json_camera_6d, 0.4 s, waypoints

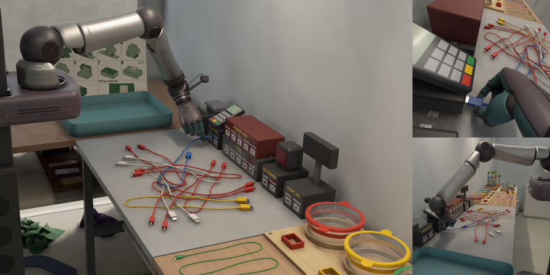R -13 -3 2147, 33 84 44, 19 40 -90, 3, tips 13 34 123, 16 59 126, 6 45 63, -10 43 56, -22 42 51. Base. Camera 799, 4 -93 -36
{"arm": {"position": [-0.013, -0.003, 2.147], "rotation": [0.925, -0.379, 0.027, 0.190, 0.398, -0.898], "gripper": 0.003, "thumb": [0.013, 0.034, 0.123], "index": [0.016, 0.059, 0.126], "middle": [0.006, 0.045, 0.063], "ring": [-0.010, 0.043, 0.056], "little": [-0.022, 0.042, 0.051]}, "base": [0.000, 0.000, 0.000]}

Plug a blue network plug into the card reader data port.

{"arm": {"position": [-0.004, -0.005, 2.149], "rotation": [0.915, -0.395, 0.079, 0.250, 0.405, -0.879], "gripper": 0.000, "thumb": [0.022, 0.067, 0.107], "index": [0.024, 0.023, 0.106], "middle": [0.006, 0.045, 0.063], "ring": [-0.011, 0.043, 0.056], "little": [-0.022, 0.042, 0.051]}, "base": [0.000, 0.000, 0.000]}
